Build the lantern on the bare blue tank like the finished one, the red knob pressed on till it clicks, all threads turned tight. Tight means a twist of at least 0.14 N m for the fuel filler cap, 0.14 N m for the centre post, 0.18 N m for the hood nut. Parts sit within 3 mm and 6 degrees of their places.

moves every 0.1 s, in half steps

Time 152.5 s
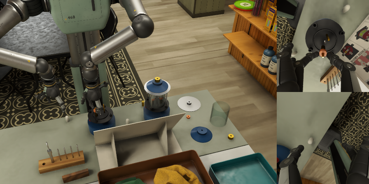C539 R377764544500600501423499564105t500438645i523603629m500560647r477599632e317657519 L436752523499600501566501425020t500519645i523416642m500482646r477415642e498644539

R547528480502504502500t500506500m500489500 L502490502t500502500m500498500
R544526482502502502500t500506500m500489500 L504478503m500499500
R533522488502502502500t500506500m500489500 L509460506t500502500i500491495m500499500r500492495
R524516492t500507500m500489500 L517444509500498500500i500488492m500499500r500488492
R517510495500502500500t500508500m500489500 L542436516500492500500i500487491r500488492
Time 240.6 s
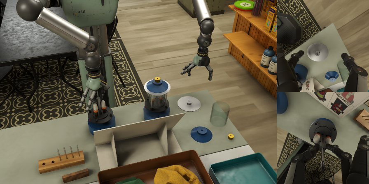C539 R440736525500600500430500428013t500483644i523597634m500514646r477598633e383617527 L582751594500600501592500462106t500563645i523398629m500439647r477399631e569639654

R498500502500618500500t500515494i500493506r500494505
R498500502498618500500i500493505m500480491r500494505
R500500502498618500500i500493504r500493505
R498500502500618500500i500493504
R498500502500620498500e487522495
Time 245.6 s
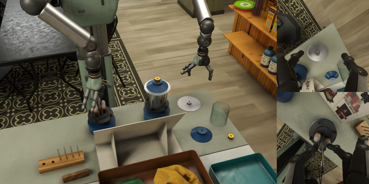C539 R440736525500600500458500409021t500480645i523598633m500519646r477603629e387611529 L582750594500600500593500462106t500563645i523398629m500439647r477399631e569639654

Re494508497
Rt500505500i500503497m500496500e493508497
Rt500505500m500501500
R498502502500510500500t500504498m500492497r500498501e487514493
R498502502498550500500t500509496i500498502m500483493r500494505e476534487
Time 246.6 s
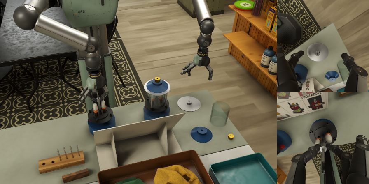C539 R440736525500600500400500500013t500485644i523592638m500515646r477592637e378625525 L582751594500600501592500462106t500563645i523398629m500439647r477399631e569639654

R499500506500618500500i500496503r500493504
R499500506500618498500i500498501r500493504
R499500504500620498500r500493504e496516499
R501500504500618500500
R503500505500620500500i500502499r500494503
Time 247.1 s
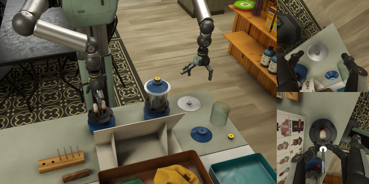C539 R440736525500600500445500584013t500485644i523585642m500515646r477583642e375632524 L582750594500600501592500462106t500563645i523398629m500439647r477399631e569639654

R503500505500618498500r500494503e492520498
R501500504500620498500
R501500504500620498500e498514500 Le501500494
R504500503500618500500e506502499
R504500503500620500500e504502501
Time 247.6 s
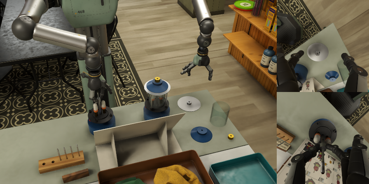C539 R440736526499600500560500580013t500484644i523588641m500514646r477578645e374637524 L582751594500600501592500462106t500563645i523398629m500439647r477399631e569639654

R504500503500618498500e502500498
R504500501500620498500e504488499
R504500501498618498500m500480491e504494499
R504500501498618500500e504502501
R502500500500618498500e502494498
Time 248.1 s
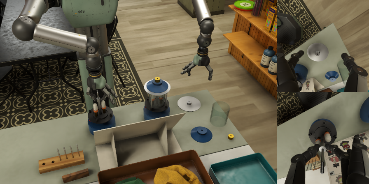C539 R440736526500600500598500482013t500483644i523588641m500514646r477578645e374637524 L582750594500600500593500462106t500563645i523398629m500439647r477399631e569639654

R502500498500610498500t500511496m500485494
R502500500500570498500t500504499m500495498
R502500500500518500500t500499500m500501500
R500500500498454500500e510476500
R500500502498404500500t500499500m500501500
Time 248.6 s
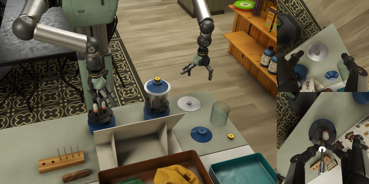C539 R440736526500600500594500465016t500481645i523588641m500515646r477578645e374637524 L582750594500600500593500462106t500563645i523398629m500439647r477399631e569639654

R500502502500384500500
R500502502500380500500t500499500m500502500
R498502500500380498500t500500499e512462502
R498500500500380498500
R498500502500380500500
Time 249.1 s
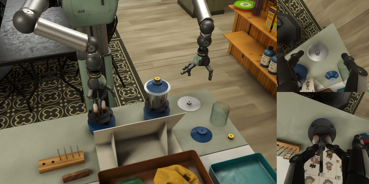C539 R441736526500600500573500569020t500479645i523588641m500517646r477578645e377629525 L582751594500600501593500462106t500563645i523398629m500439647r477399631e569639654

R495502503500380500500t500501499
R495502503500382500500e515468505
R496500501498382500500
R496502501498380500500e521464508
R496502501500380500500i500502499m500501500r500503499
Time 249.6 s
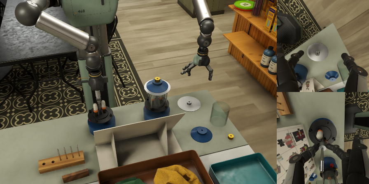C539 R440736526500600499471501596019t500480644i523588641m500517646r477578645e381621526 L582751594500600500593500462106t500563645i523398629m500439647r477399631e569638654

R498500502500382500500t500500501i500507495r500512494e524460513
R498502502500382500500t500499501i500509493m500502500r500516491
R496502501500380500500i500509493r500515491
R496500501500382500500i500509493r500513491
R496500499500382500500r500510492
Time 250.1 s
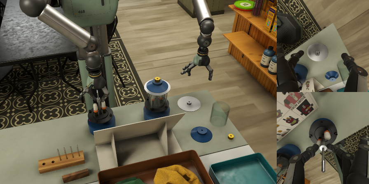C539 R440736526500600500404500527022t500479645i523598633m500519646r477595636e386613529 L582751594500600501593500462106t500563645i523398629m500439647r477399631e569639654

R496502501500386500500i500504496r500507494e513484507
R498502502500388500500i500502498e500498500
R498502500500386498500t500501500r500503498
R498502500500386500500t500505500m500496500e500498500
R498500502500388500500
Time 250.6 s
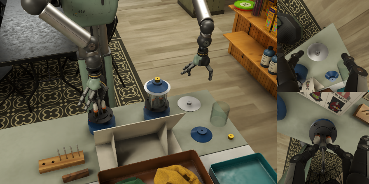C539 R440736525500600500437500422019t500481645i523600632m500518646r477603629e388611530 L582750594500600500593500462106t500563645i523398629m500439647r477399631e569639654

R498502502500422500500t500505500
R500502502500466500500m500499500e502496502
R498502502500494500500t500506498i500501499m500492497r500498502e491508496
Rt500510496i500498502m500483493r500495505e485512493
R498500502500536498500t500513494i500495504m500477490r500494505e470534484
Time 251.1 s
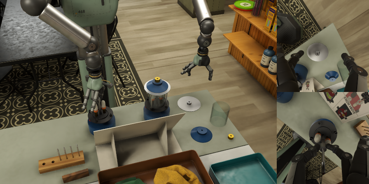C539 R441736525500600500456500410013t500484645i523599633m500515646r477600631e387612529 L582751594500600500593500462106t500563645i523398629m500439647r477399631e569639654

R498500502500584500500t500513494i500493505m500479491r500493505
R498500502500614500500t500514494i500493505m500478490r500494505
R497500504498620500500i500493505r500493505
R497500504498620500500i500493504r500493504
R499500504500620500500i500493504r500493504
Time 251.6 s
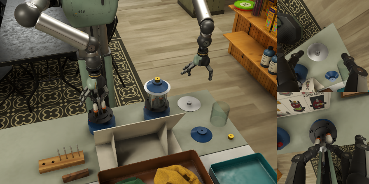C539 R440736525500600499400500493013t500485645i523588640m500515646r477589639e380623526 L582751594500600501593500462106t500563645i523398629m500439647r477399631e569639654

R499500504500620498500i500495503r500493504
R499500506500618498500i500494503r500493504
R501500506500618500500e491522496
R501500506500618500500r500494503e500510500
R501500504500618498500i500496502r500495502 Le503498494
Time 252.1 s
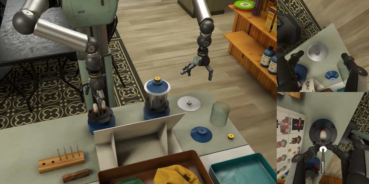C539 R440736525500600499449500586012t500485645i523581644m500515646r477581644e376630524 L582751594500600501592500462106t500563645i523398629m500439647r477399631e569639654

R503498505500620498500
R503500505500618498500
R504500503500618498500
R504500503500620498500e496520499
R504500503500620500500e504502501
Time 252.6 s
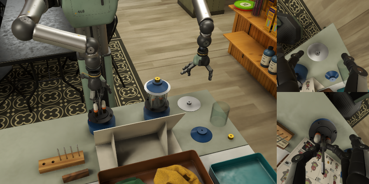C539 R440736525500600500555500584012t500484645i523578645m500515646r477578645e373637524 L582751594500600501592500462106t500563645i523398629m500439647r477399631e569638654

R504500503500620500500e506496501 Le498502498
R506500501500618498500e506492499
R504500501500618498500e504494499
R502500500500618498500e502500498
R502500500500618498500e500504498
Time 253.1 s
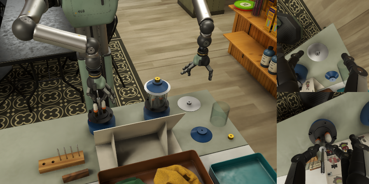C539 R440736526500600500599500489012t500484645i523578645m500514646r477578645e373637524 L582751594500600501593500462106t500563645i523398629m500439647r477399631e569639654

R502500498498616500500t500514494i500499500m500482492e506490501 Le498504500
R502500498498584500500t500506498m500492497
R502500500500536498500t500499500i500501500m500500501
R502500500500508498500i500501500m500501500
hold
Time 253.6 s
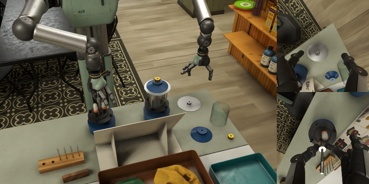C539 R440736525500600500582500443016t500481645i523579645m500515646r477578645e373638524 L582751594500600501593500462106t500563645i523398629m500439647r477399631e569639654

Rt500500499m500501499
Rt500499500m500502500
Rt500499499
Rm500502500
R498500502500496500500
R496500501500464500500e506478499
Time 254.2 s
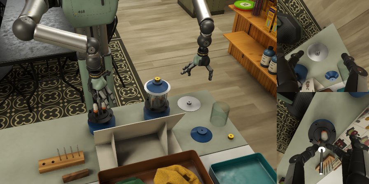C539 R441736525500600500583500444020t500479645i523579645m500517646r477578645e374637524 L582751594500600501593500462106t500563645i523398629m500439647r477399631e569639654

R496502501500418500500
R497502504500388500500t500501500
R495502503500382500500e514470503
R495500503498380500500t500502500
R495500503500380500500e510464502
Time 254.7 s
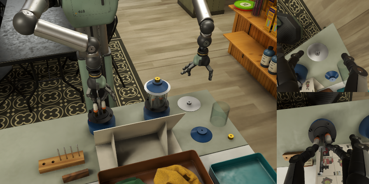C539 R440736526500600499594500535020t500479645i523579645m500517646r477578645e376630524 L582751594500600501593500462106t500563645i523398629m500439647r477399631e569639654

R495502503500382500500t500501500
R496502499500380500500e513466505
R494504501500380500500
R496500501500382500500e517464507
R496500501500380500500t500499500i500510495m500501500r500510495
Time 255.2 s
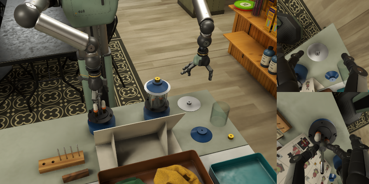C539 R440736526500600500510500599020t500480645i523579645m500517646r477578645e380622526 L582751594500600501592500462106t500563645i523398629m500439647r477399631e569639654

R496500501500382500500i500512493r500512494e522462510
R496502501500382500500i500511493r500512494
R496502499500382500500i500508494r500510494
R496502499500382500500i500509494m500501501r500509494e528462516
R496500499500384500500i500510493r500509493
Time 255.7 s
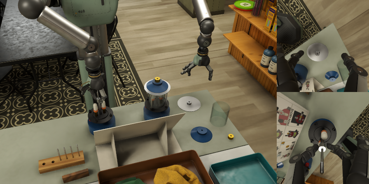C539 R440736525500600500416500554021t500479645i523593637m500518646r477593637e386613529 L582751594500600501593500462106t500563645i523398629m500439647r477399631e569639654

R498500500500386498500i500508494r500508494e507486505
R498502502500388498500i500505496r500506495e493504497
R498502500500388500500e500500500
R498502500500386500500i500503497r500502498e500500500
R500500502500386500500e498502500
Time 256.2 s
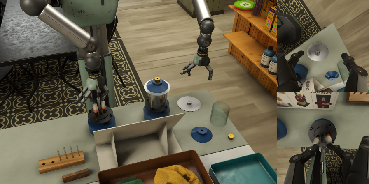C539 R440736525500600500412500453022t500479645i523601630m500519647r477602630e387612529 L582751594500600501592500462106t500563645i523398629m500439647r477399631e569639654

R500500502498388500500i500501499e504494503
R500502502498406500500
R498502502500446500500
hold
hold
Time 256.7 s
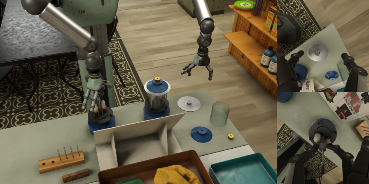C539 R440736525500600500459500409022t500479645i523603629m500519647r477602629e388611530 L582751594500600500593500462106t500563645i523398629m500439647r477399631e569639654

Rt500501500m500499500
Rt500504500m500495500
Rt500505500e493504497
Rm500495500
Rt500499500m500494500
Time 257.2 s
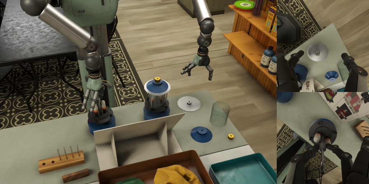C539 R440736525500600500458500409016t500482645i523602629m500516647r477602629e387612529 L582751594500600501593500462106t500563645i523398629m500439647r477399631e569639654

R498500502t500510496i500498501m500484493r500498501
Rt500523489i500495504m500466480r500494505
Rt500535480i500494505m500454464r500494505
Rt500534479i500494505m500454463r500494505
Rt500534479i500494505m500453463r500494505e493504497
Ri500493505r500493505
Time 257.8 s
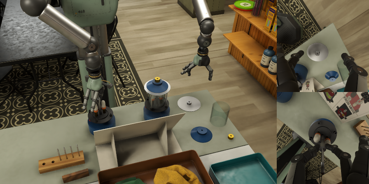C539 R440736525500600499458499409011t500484644i523595635m500513646r477595635e387613529 L582751594500600501592500462106t500563645i523398629m500439647r477399631e569639654

Rt500533480i500493504r500493504e489508496
R498500502500502498500i500493504r500493504
R498500502500520498500i500493504r500493504e483518493
R498500502500540500500i500493504r500493504
R498502502500552500500i500493504r500493504
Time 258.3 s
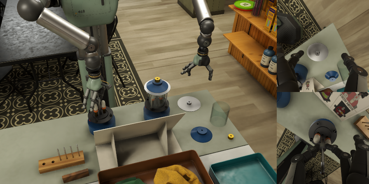C539 R440736525500600499449500414011t500484644i523586641m500513646r477586641e383617527 L582750594500600500593500462106t500563645i523398629m500439647r477399631e569639654

R498502502500554500500i500493504r500493503
R498502502500554500500
R498502502500554498500
R498502502500554498500
R498502502500554500500
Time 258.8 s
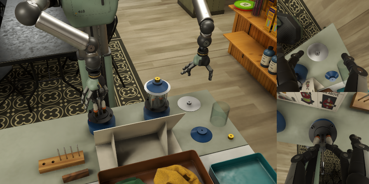C539 R440737525500600500411500454011t500484644i523579645m500513646r477578644e380621526 L582751594500600501593500462106t500563645i523398629m500439647r477399631e569639654

R500502502500554500500
R500502502500554498500
R497502504500554498500
R497502504500554500500
R500502502500554500500
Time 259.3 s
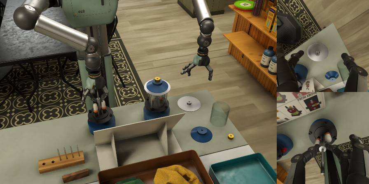C539 R440737525500600500400500503011t500484644i523578645m500513646r477578644e378626525 L582751594500600501593500462106t500563645i523398629m500439647r477399631e569639654

R500502502500554498500
R499502504500552498500
R499502504500552500500
R500502502500554500500
R500502502500554498500
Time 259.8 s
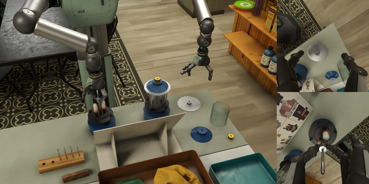C539 R440737525499600500414500551011t500484644i523578645m500513646r477578644e376630524 L582751594500600501592500462106t500563645i523398629m500439647r477399631e569639654

R499502504500554498500
R499502504500554500500e504498501
R499502504500554500500
R499502504498554500500
R499502504498552498500e494502499
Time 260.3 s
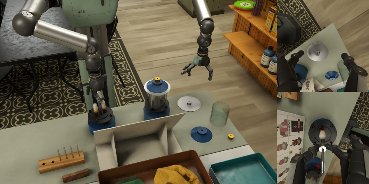C539 R440737525500600500450500586011t500484644i523578645m500513646r477578644e375632524 L582751594500600501592500462106t500563645i523398629m500439647r477399631e569639654

R500502502500554498500
R500502502500554498500
R502500502500554500500
R502500502500554500500
R502502502498554500500
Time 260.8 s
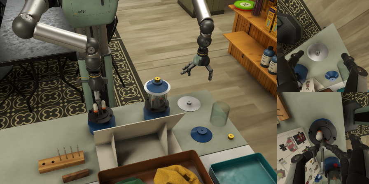C539 R440737526500600500497500600011t500484644i523578645m500513646r477578644e374635524 L582751594500600501593500462106t500563645i523398629m500439647r477399631e569639654

R502502502498554498500
R502500502500554498500
R502500502500544500500
R502500502500528500500
R502500502498520500500
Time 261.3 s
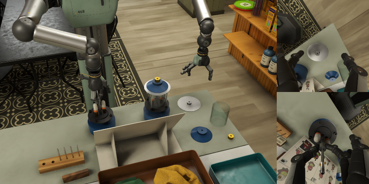C539 R440737526500600500538500593011t500484644i523578645m500513646r477578644e373638524 L582751594500600501593500462106t500563645i523398629m500439647r477399631e569639654

R498500502500492500500
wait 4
Rt500518492m500472485
Rt500499500m500499500
Rm500500501
Rm500501500
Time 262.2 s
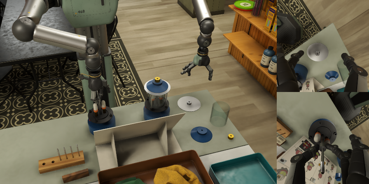C539 R440736526500600500535500594015t500482644i523578645m500515647r477578644e373638524 L582751594500600500593500462106t500563645i523398629m500439647r477399631e569639654

Rt500500499
Rt500499500i500502499m500501499r500502499
R498502502t500495500i500504498m500505499r500505498
Rt500493500i500514492m500507499r500514493
Ri500516490r500515492
Rt500497500i500516489m500503500r500513492
Rt500500501i500512491r500512491
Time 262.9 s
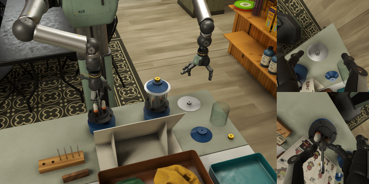C539 R440737526500600500535500594029t500476644i523593636m500522646r477593637e373638524 L582751594500600501593500462106t500563645i523398629m500439647r477399631e569639654

Ri500509493r500509493
Rr500507494
R498502502
R498494502e504484499
R498480502e504462499
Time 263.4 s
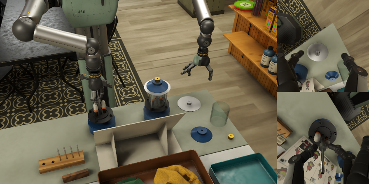C539 R440736526500600500535500594028t500476645i523602630m500522646r477602630e373637524 L582751594500600501593500462106t500563645i523398629m500439647r477399631e569639654

R498452502e507430503
R496420501e501412506 Le501496496
R496406501e496406511
R494404497e495408515
R489428486500496500500t500504500m500498501e489434514
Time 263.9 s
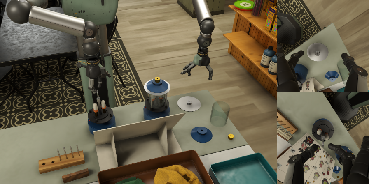C539 R440716525500600500534500594028t500477645i523602630m500522646r477602629e373616526 L582751594500600501593500462106t500563645i523398629m500439647r477399631e569639654

R482458464502490500500t500506500m500496501e484464509
R473494438504482499500e483490503
R464522414504476499500t500502499m500498499
R460544403504474499500t500509497i500498502m500486495r500498502
R461558407504474499500t500501500i500501499m500498500r500501500
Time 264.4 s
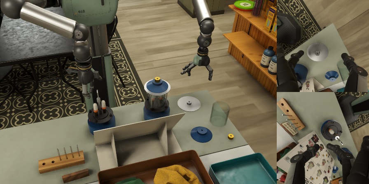C539 R433715507500600503518497598017t500482645i523602630m500517646r477602629e368615527 L582751594500600501593500462106t500563645i523398629m500439647r477399631e569639654

R464570414504474499500t500506498i500499501m500491497r500499501
R465582418504476501500t500497501i500501499m500504502r500501499
R468588421502476500500t500498501i500502498
R469594419502476498500e546576495
R468590423502478498500e551590500
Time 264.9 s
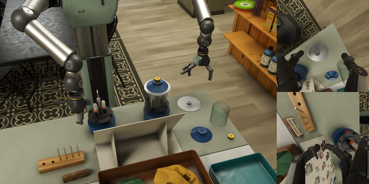C539 R424736484499600508495492600014t500483645i523601631m500515646r477602629e376630524 L582751594500600500593500462106t500563645i523398629m500439647r477399631e569639654

R471582431502482500500e566596509
R476566446502484500500e574584518
R482548464500488500500
R490526478498494500500
R494514489498496500500
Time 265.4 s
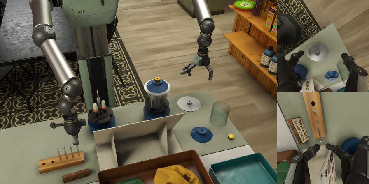C539 R418752471498599510482490598015t500483645i523601631m500516646r477603629e391650528 L582751594500600501592500462106t500563645i523398629m500439647r477399631e569639654

hold
R496502499
hold
hold
hold
hold
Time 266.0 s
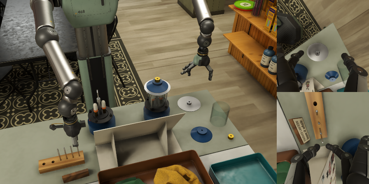C539 R418752470498600509481490598015t500483645i523601631m500516646r477603629e393651529 L582751594500600501592500462106t500563645i523398629m500439647r477399631e569639654

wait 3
R497502506
hold
hold
R495500503
hold
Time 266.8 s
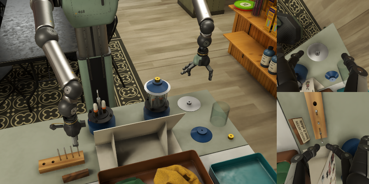C539 R418752470498600509481490598015t500483645i523601631m500516646r477603629e392651529 L582751594500600501593500462106t500563645i523398629m500439647r477399631e569639654

hold
R495510505502500500500
R493522507
R495532507
R495538503500502500500
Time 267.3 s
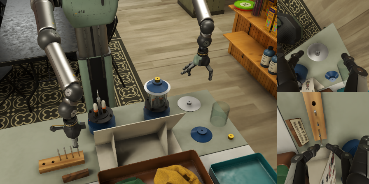C539 R417756470498599510481489598015t500483645i523601631m500516646r477603629e395655530 L582751594500600501593500462106t500563645i523398629m500439647r477399631e569639654

R497530504
R497518504
hold
hold
Rt500502500i500502498m500499500
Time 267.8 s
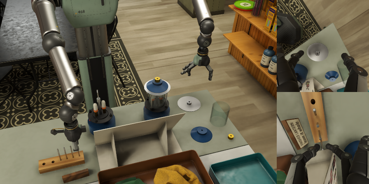C539 R417761470498599511482489598015t500483645i523601631m500516646r477603629e397660532 L582751594500600501593500462106t500563645i523398629m500439647r477399631e569639654

Rt500505500m500496500
hold
Rt500505500m500495500
Rt500505500m500495500
Rt500505500m500495500
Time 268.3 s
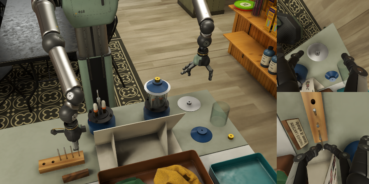C539 R417761470498599511482489598004t500489645i523600631m500510647r477603629e397660532 L582751594500600501593500462106t500563645i523398629m500439647r477399631e569639654

Rt500505500m500495500
Rt500502499i500502498m500496498r500499501
R497502504t500505497i500499501m500491495r500496504
Ri500496503r500494505
Rt500507497i500495504m500490496r500494505
R497500504i500494504m500491497r500494505
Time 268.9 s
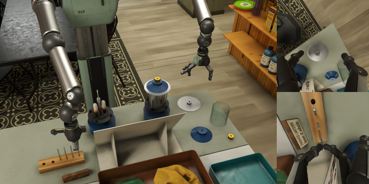C539 R417761470498599511482489598001t500490645i523596634m500509646r477597633e397660532 L582751594500600501593500462106t500563645i523398629m500439647r477399631e569639654

Ri500493505r500494505
Rt500506498i500493505r500493505
Ri500493504r500496503
R497498504
R497490504r500498501
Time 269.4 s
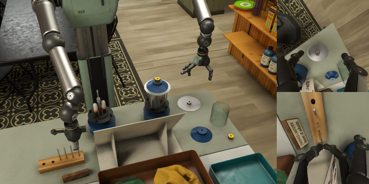C539 R418761470498599511482489598001t500490645i523587641m500509647r477591638e397660532 L582751594500600501592500462106t500563645i523398629m500439647r477399631e569639654

R495476503i500496502r500499501
R495456503500498500500
R497442507500496500500r500498501
R504440521500486498500i500498501r500500499
R511446539500474498500
